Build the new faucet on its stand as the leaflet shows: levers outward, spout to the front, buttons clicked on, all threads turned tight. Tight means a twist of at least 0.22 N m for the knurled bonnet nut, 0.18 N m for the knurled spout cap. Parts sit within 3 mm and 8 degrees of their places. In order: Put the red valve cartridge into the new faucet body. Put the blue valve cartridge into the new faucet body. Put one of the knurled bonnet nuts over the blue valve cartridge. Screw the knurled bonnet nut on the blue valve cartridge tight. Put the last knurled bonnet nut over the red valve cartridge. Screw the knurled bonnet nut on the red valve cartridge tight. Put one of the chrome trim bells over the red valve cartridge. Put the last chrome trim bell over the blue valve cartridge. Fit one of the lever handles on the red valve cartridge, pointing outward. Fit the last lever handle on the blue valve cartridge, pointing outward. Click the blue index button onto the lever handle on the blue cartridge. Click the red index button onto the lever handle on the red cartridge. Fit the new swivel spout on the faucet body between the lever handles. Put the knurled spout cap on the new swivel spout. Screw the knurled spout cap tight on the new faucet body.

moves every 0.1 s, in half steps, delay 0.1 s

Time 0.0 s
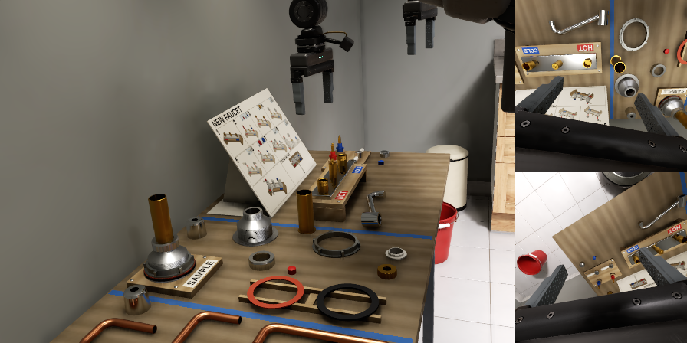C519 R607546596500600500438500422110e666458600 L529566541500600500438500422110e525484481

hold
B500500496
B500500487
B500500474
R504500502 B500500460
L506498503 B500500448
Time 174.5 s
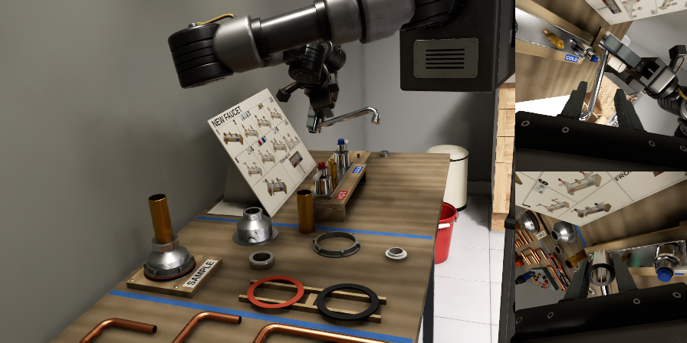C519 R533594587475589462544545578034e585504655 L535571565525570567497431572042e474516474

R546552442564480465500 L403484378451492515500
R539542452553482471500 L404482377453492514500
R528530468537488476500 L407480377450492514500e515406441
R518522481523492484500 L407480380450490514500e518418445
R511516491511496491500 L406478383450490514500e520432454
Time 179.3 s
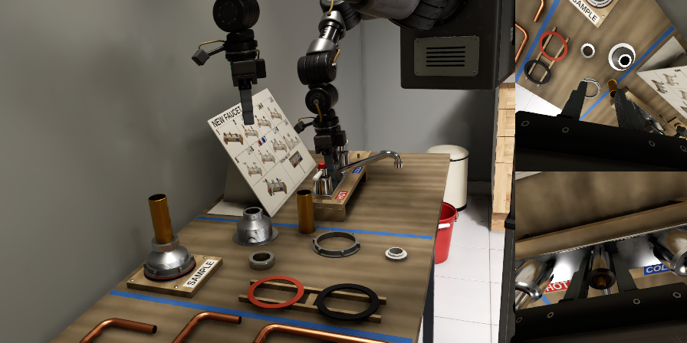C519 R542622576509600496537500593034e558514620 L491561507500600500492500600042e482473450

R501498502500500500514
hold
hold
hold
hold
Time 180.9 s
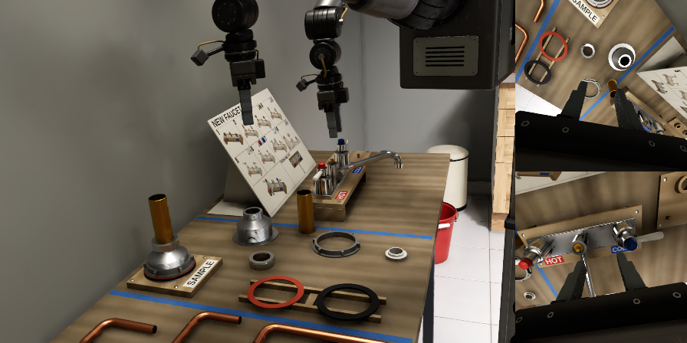C519 R549595592507600497534500594048e569491638 L491561507500600500492500600042e482473450

R580530615502494503500
R580544613502494503500
R579546608502494503500e608550593
R576546608501494504500e619556587
R579548608501492504500e631562580
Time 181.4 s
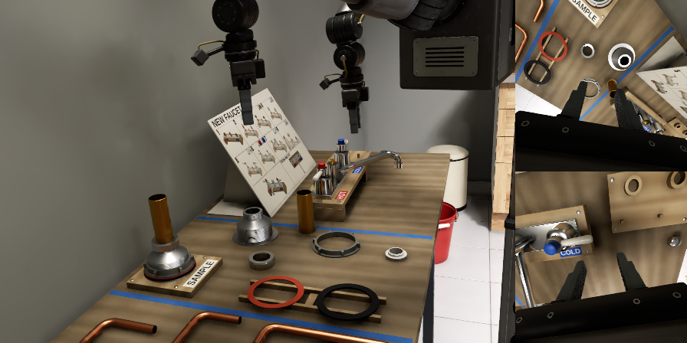C519 R568604618504600498529501596048e593499661 L490562507500600500492500600042e482473450

R579548611502492503500e634550568
R579550608502494503500e643556556
R578546609502494503500e639544541
R577544605502494503500
R566540591502494503500
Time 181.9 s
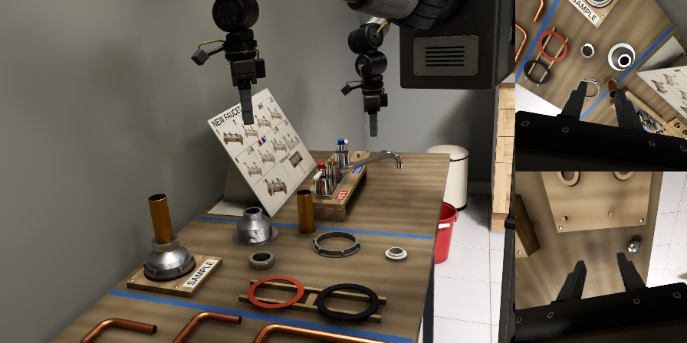C519 R586615644501600499524500597048e626510673 L491561507500600500492500600042e482473450

R552532573e591526510
R532528548501498502500
R520526525501498502500
R506520508
R501514502
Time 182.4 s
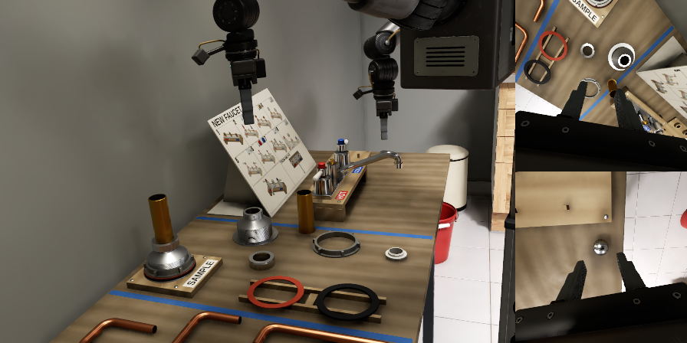C519 R595622655500600500521500598048e639515674 L491561507500600500492500600042e482473450

R497506500
hold
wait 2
R499516498
R499534498
R499552498
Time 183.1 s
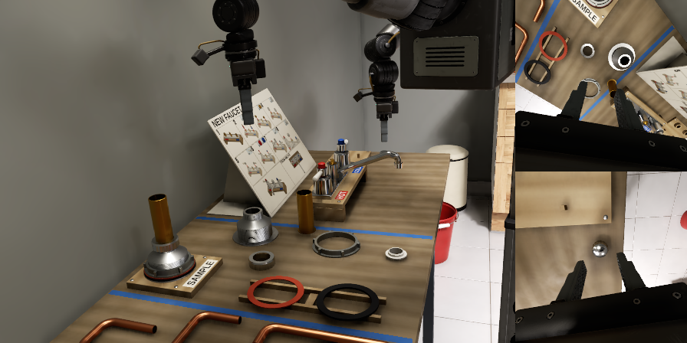C519 R594625655500600500521500598048e638517674 L491561507500600500492500600042e482473450

R499556498
R499550498
R500536500
R500522500
R500514500
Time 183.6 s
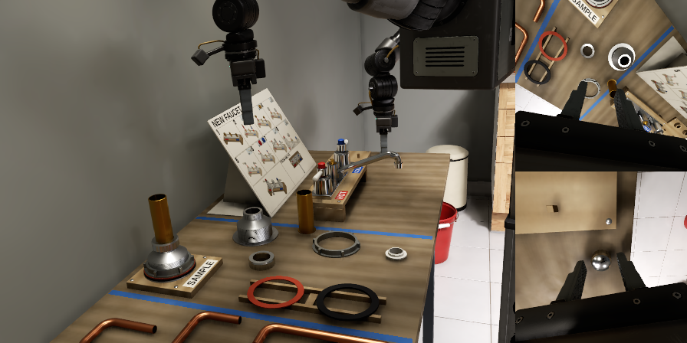C519 R594636655500600500521500598048e635524673 L491561507500600500492500600042e482473450

hold
R500504500
hold
R502500499500500500460
R500498500500500500460
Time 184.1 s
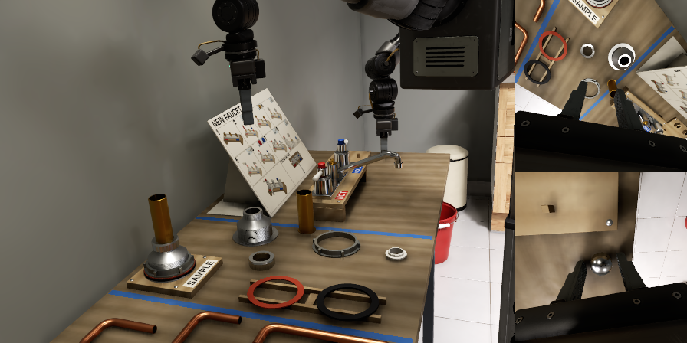C519 R594637655500600500521500598048e635525672 L491561507500600500492500600042e482473450

R500498500500500500460
R500500500500500500460
R500500500500500500469
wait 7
R500502500
hold
hold
R499488493500496500500
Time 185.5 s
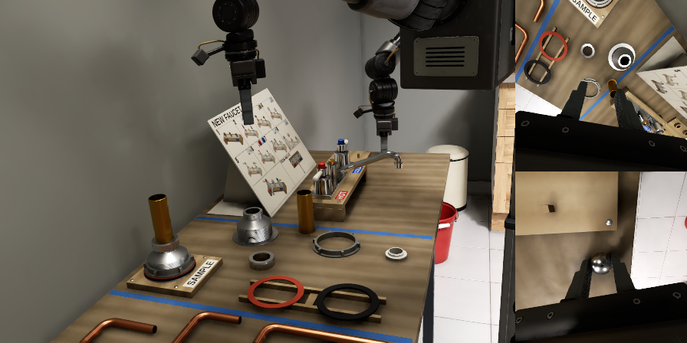C519 R594637655500600500521500598031e635524672 L491561507500600500492500600042e482473450

R500474480500488500500
R496466450500470500500
R496464420500452500500
R494464391500434500500
R491460375500424500500
